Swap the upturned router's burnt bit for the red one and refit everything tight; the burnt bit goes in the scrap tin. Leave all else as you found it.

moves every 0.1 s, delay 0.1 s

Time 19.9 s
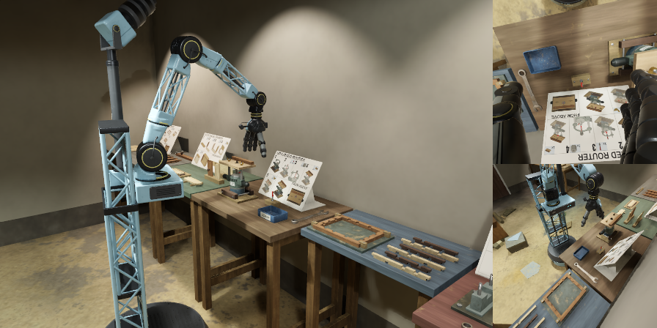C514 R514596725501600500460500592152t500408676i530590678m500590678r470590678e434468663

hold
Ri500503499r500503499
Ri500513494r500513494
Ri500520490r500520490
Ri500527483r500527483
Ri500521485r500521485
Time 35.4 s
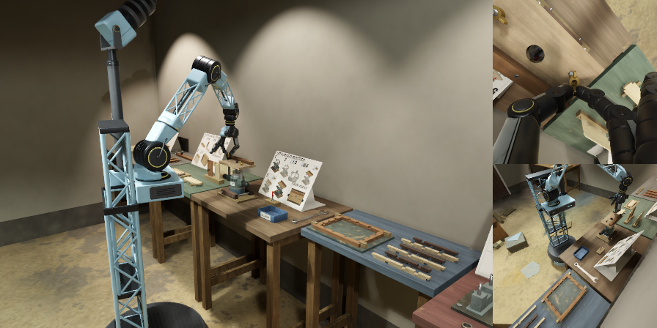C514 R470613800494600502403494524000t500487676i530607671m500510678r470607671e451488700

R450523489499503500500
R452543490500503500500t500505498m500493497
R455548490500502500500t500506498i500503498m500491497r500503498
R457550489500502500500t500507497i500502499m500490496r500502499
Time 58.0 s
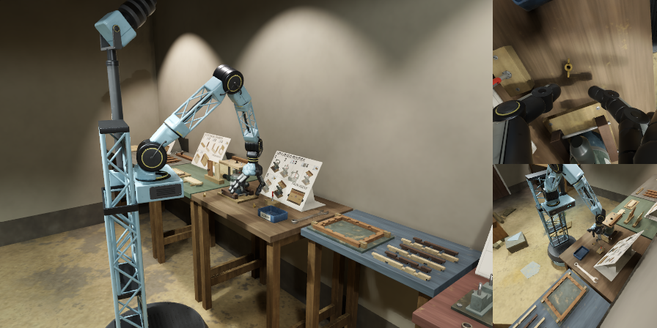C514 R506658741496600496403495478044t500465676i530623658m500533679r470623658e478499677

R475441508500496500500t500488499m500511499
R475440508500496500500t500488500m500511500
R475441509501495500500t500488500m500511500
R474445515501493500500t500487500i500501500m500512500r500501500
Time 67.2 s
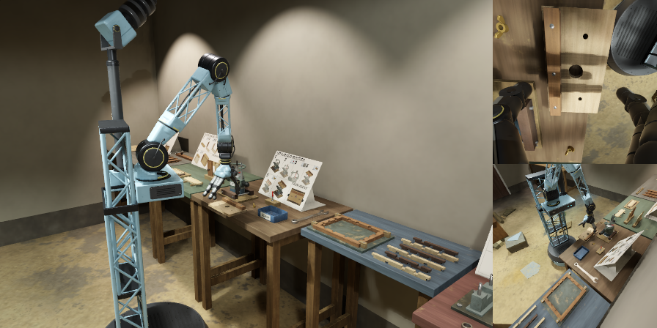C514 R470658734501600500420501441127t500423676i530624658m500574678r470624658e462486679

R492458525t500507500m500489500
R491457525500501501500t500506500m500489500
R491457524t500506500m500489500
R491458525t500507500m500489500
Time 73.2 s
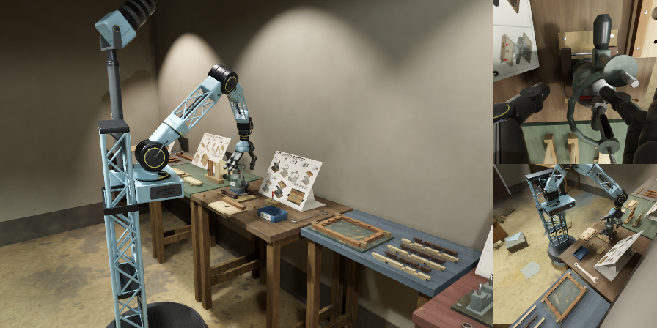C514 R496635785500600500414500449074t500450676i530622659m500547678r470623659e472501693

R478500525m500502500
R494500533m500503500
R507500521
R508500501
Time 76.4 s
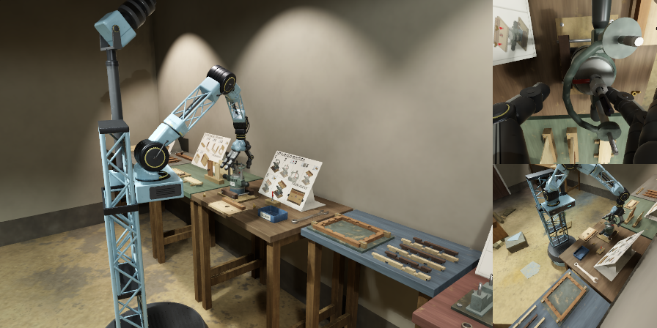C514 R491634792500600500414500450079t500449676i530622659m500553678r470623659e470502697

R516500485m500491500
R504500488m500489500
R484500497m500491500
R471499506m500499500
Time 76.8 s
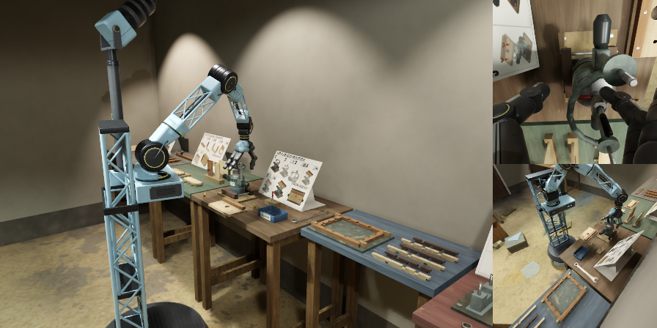C514 R497635786500600500414500449075t500450676i530622659m500548678r470623659e472501692

R475500508m500502500
hold
hold
hold
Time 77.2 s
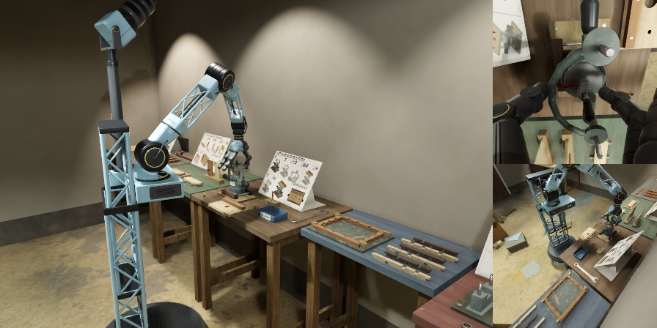C514 R489634787501600500414501449074t500449676i530622659m500547678r470623659e468499694

hold
R502499517
R505499529
R507500524
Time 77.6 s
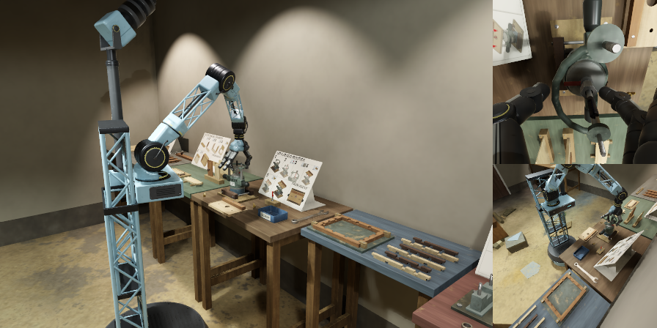C514 R489634789500600500414501449075t500449676i530622659m500548678r470623659e469500695

R507501503
R508498486
R508499481
R515500482
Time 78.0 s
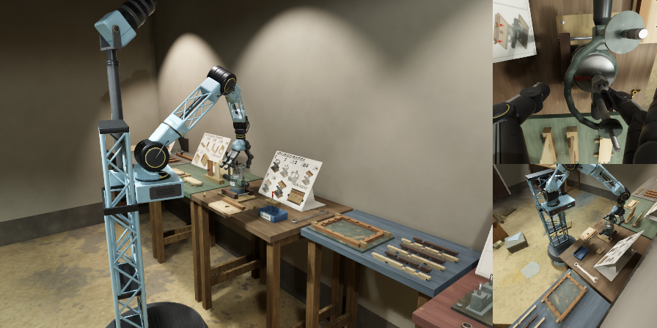C514 R491634793500600500414500449079t500449676i530622659m500552678r470623659e470502698

R519500483
R516499485m500491500
R504500488m500488500
R484500497m500491499
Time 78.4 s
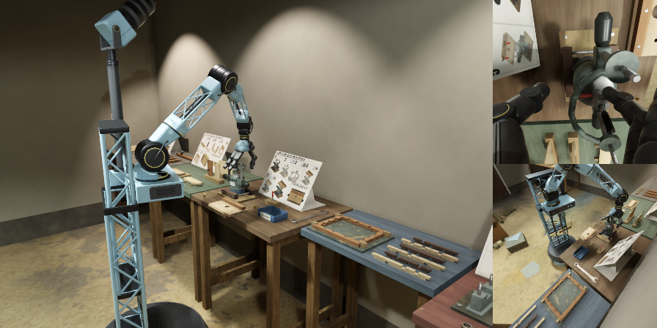C514 R497634786500600500414500449077t500450676i530622659m500550678r470623659e472501693

R471500508m500499500
R478499525m500502500
R494499533m500503500
R507500521
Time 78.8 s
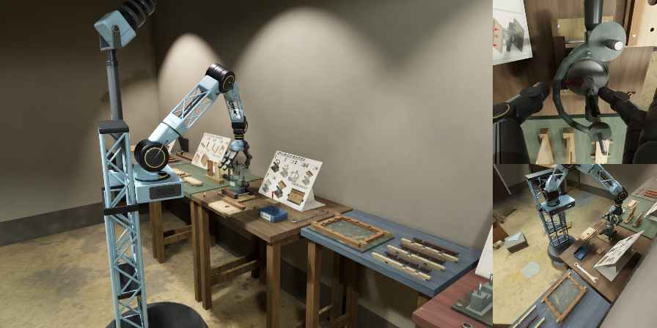C514 R489634792501600500414501449074t500450676i530622659m500547678r470623659e469500696

R508501502
R507499486
R507499481
R515499481m500499500
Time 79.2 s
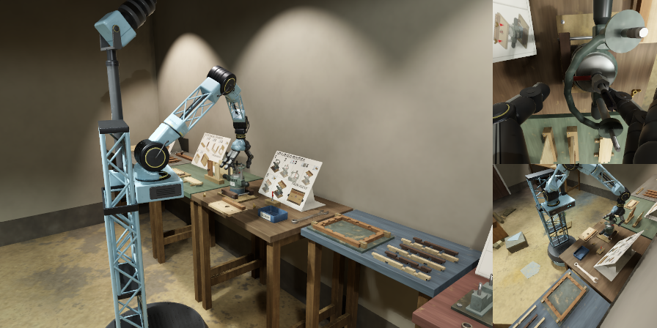C514 R491634793500600500414500449078t500449676i530622659m500551678r470623659e470502698

R520500483m500495500
R516500485m500491500
R505500488m500489500
R484500497m500491500
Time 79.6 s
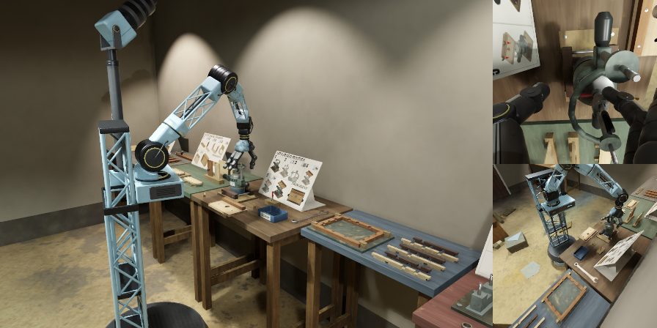C514 R497634786500600500414500449077t500450676i530622659m500550678r470623659e472501693

R471500508m500499500
R477500525m500502500
R494499533
R507500522
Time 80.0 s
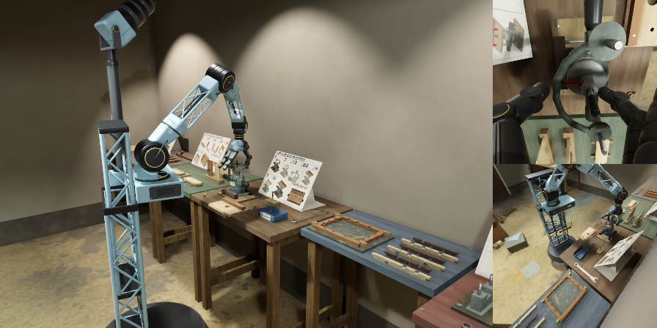C514 R489634792501600500414501449074t500450676i530622659m500547678r470623659e469500696

R508501503
R505499491
R502499488
R504500487
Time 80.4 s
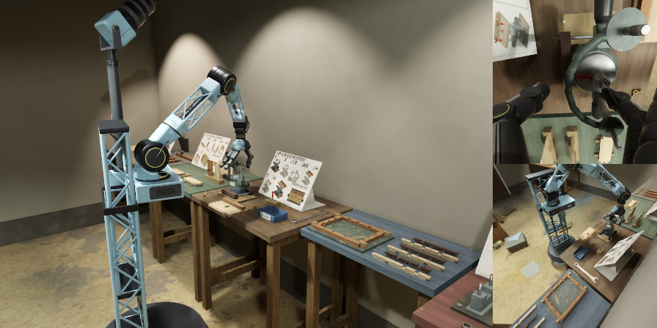C514 R491634794500600500414500449075t500450676i530622659m500549678r470623659e470503698

R508499485
R514499485
R519500487m500494500
R515500487m500491500
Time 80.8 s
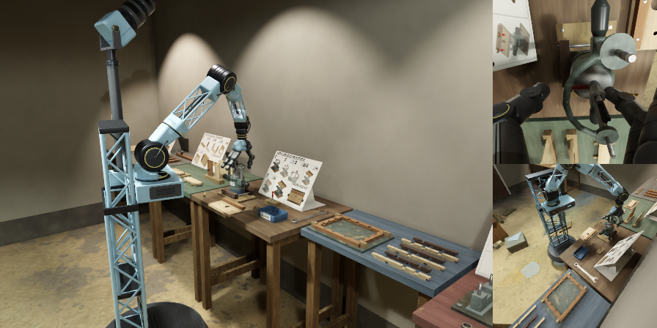C514 R494634789500600500414500449082t500450676i530622659m500555678r470623659e471501695

R505500488m500490500
R484500497
R471500508m500501500
R476500522
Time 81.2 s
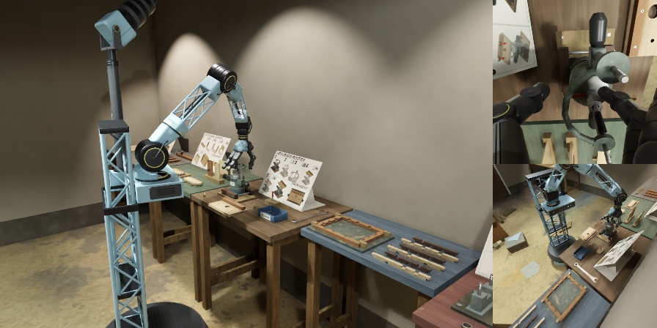C514 R493634786500600500414500449073t500450676i530622659m500546678r470623659e471500692

R492499527
R505500517
R509500502
R508500490
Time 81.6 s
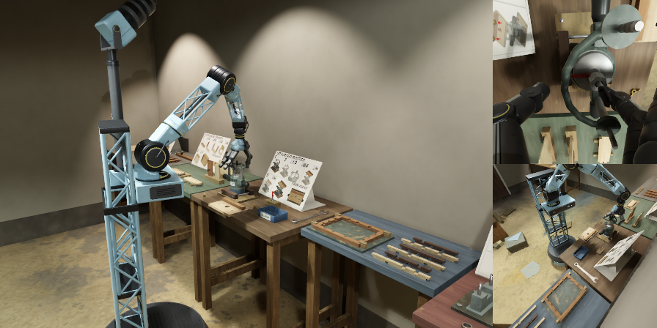C514 R490634794500600500414500449075t500450676i530622659m500548678r470623659e469502698

R508499487
R511500486
R513500486m500495500
R510500485m500492500
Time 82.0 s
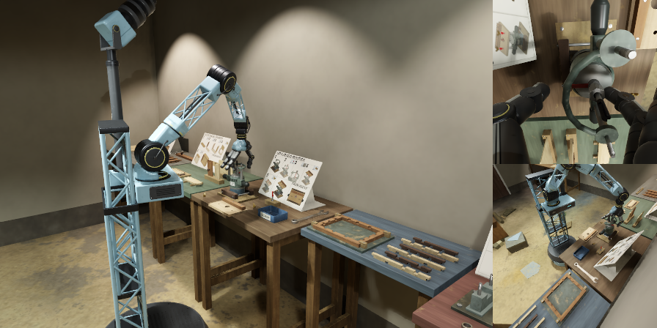C514 R493634789500600500414500449081t500450676i530622659m500554678r470623659e470501695

R503500486m500491499
R490500494
R482499501m500500499
R485499504m500502501
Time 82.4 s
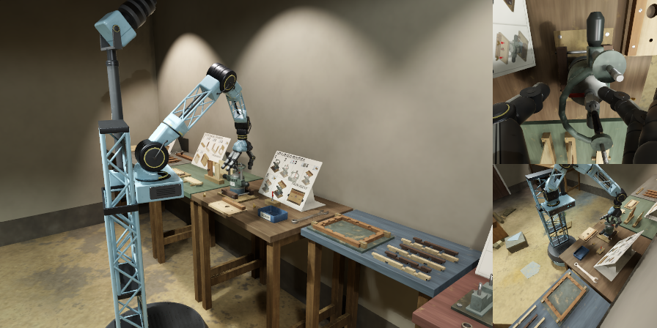C514 R493634785500600500414501449073t500450676i530622659m500546677r470623659e471499692

R494500502
hold
hold
R499500500
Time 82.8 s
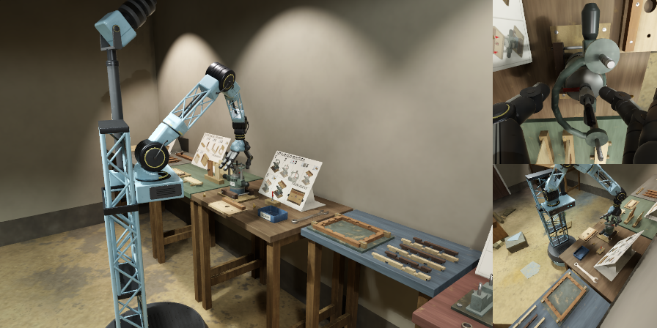C514 R490634786501600500414501449075t500450676i530622659m500548678r470623659e469498693

hold
R500499499t500502500i500502498m500498500r500502498
R500494500t500505500m500495500
R500487500t500509500m500491500
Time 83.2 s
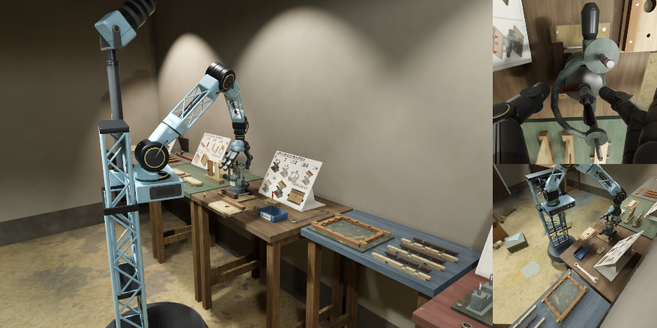C514 R490634786500600500414500449073t500450676i530622659m500547679r470623659e469498693

R500477500t500511500i500503497m500489500
R500471500500502500500t500512500m500489500
R498473500500509501500t500499500m500489500
R496481500499517501500t500501500m500498500
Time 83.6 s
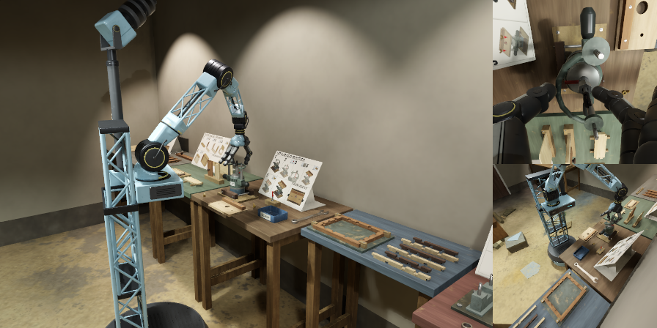C514 R490624786500600500413501451050t500461676i530621660m500535679r470622659e467495690

R497490499499523501500t500508498i500502498m500490497r500501499
R496494500499526501500t500502500i500504496m500497500r500503498
R495497499500527501500t500504500i500504496m500495500
R495498500500526501500t500504501
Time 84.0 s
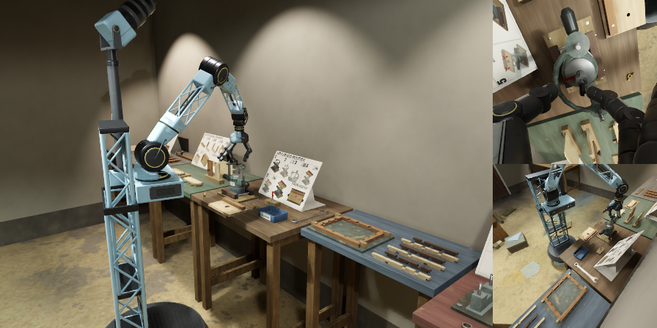C514 R488620786499600500402499481041t500464676i530620661m500528678r470623659e462491691

R496500499500526501500t500505500
R496501499500526501500t500505500
R496502499500526501500t500505500
R495503499500526501500t500508498i500503497m500488497r500497503
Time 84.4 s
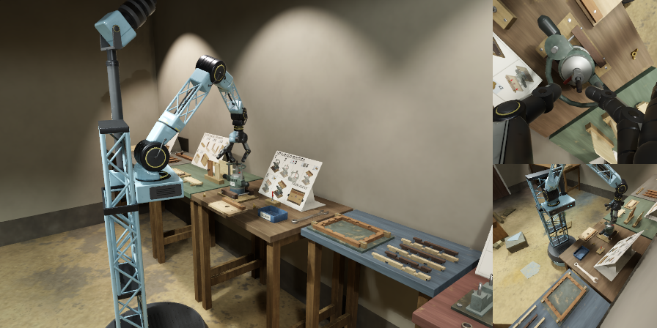C514 R487621786498600501402497518034t500468676i530620661m500526678r470624657e458489692

R495507499500524501500t500501500i500505496m500500501r500501500
R497512499500521501500t500501500i500503497m500502500
R498516499500513501500m500506501r500501499
R499517499i500505496
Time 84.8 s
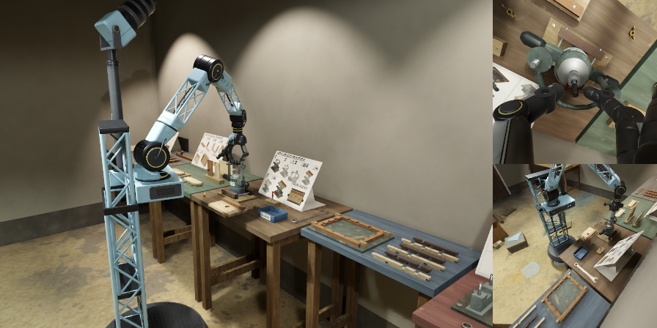C514 R485624786496600502413496549029t500472676i530620661m500524678r470624657e455488695

R500515500i500505496
R500510500r500502498
R500505500i500503497
hold
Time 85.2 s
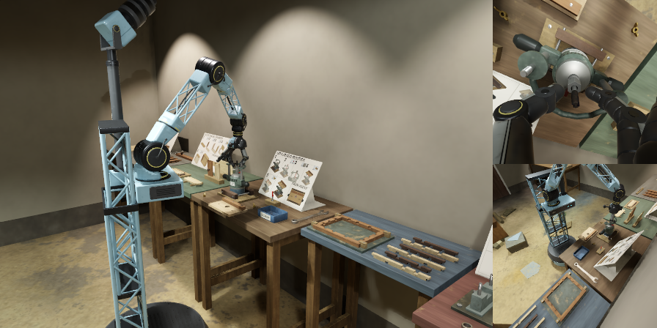C514 R485629786496600502413496550031t500472676i530623658m500526678r470623659e457491697

hold
R499507500t500501500m500499500r500502498
R499514501500501500500t500504500m500495500
R499512501
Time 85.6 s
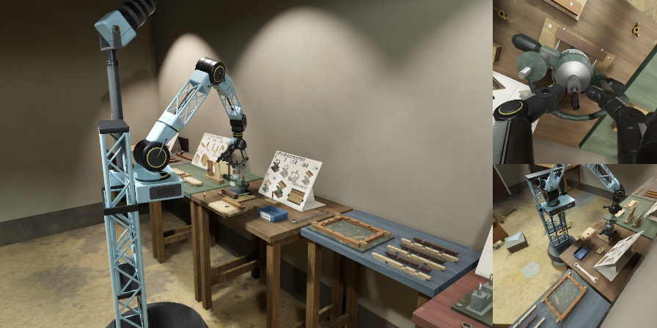C514 R484631785496600502413496550029t500472676i530624657m500525678r470622659e457491697

R500505501t500504500m500497500
Rt500504500m500497501
Rt500504500m500502501
Rt500504498i500498502m500493497r500502498
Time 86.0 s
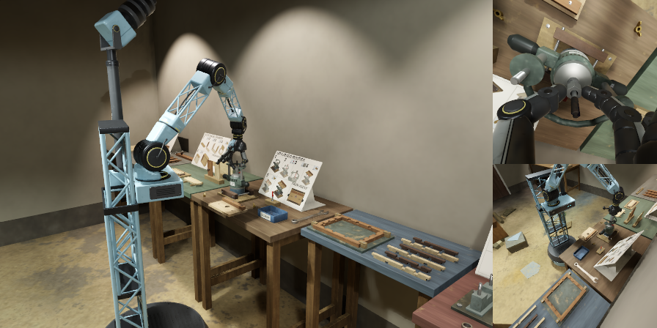C514 R485633786496600502414495550020t500476676i530624657m500519678r470622660e458492698

Rt500509496i500493506m500484493r500497502
Ri500493506r500493506
R500499500500497499500t500505498i500492506m500491497r500492506
R500499499501493500500i500492506r500494504
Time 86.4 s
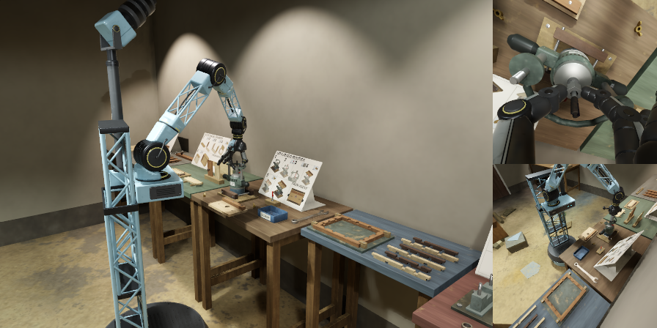C514 R485633786496600502414496550017t500478675i530618662m500518677r470615665e458492698

R500499499501489500500i500492506r500495503
R501499499500486500500t500507498i500492505m500490496r500493504
R500499500500485500500t500508497i500492505m500487495r500493504
R500499501500487500500t500510497i500492505m500484494r500492504
